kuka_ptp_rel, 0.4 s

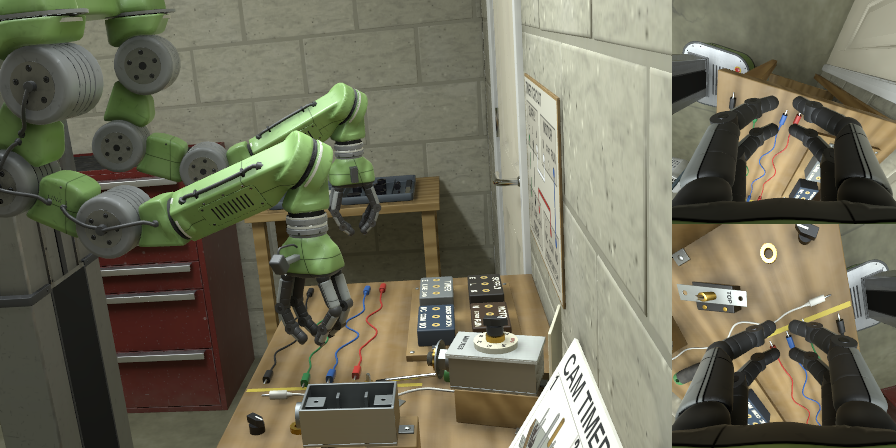R joints 4 -33 85 58 119 143 -40, 439 -238 101, -2 -7 -100, -93 36 -1, 13, tips 18 -16 146, 18 13 146, -18 13 146, -18 -13 146. L joints 9 -27 82 59 64 -153 -110, 450 261 124, -1 1 -100, 96 27 -1, 15, tips 18 17 146, 18 -14 146, -18 -14 146, -18 14 146. Torso joints 772. Base. Camera 649 -1298 544, -15 96 -25, 99 12 -10

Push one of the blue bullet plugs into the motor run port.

R: PTP_REL {A1 -4.54, A2 0.10, A3 0.73, A4 -1.84, A5 0.96, A6 -2.13, A7 -4.30}
R: GRIP(17.0)
L: PTP_REL {A1 -6.55, A2 3.09, A3 -4.85, A4 -0.65, A5 -4.74, A6 6.09, A7 -12.84}
L: GRIP(16.7)
SET_torso({t1 -3.9})
